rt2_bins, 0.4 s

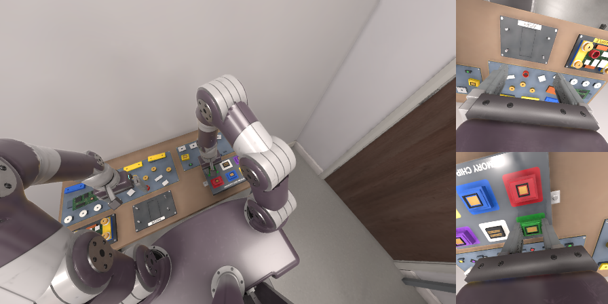R 359 -110 41, 0 0 -100, 1 100 0, 39. L 333 219 164, 0 0 -100, 0 100 0, 94. Base. Camera 5 -30 741, 49 -24 -84, -43 -90 0

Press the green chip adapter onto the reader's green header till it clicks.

0 128 128 128 128 128 128 119 128 128 128 128 128 128 0 128 128 128
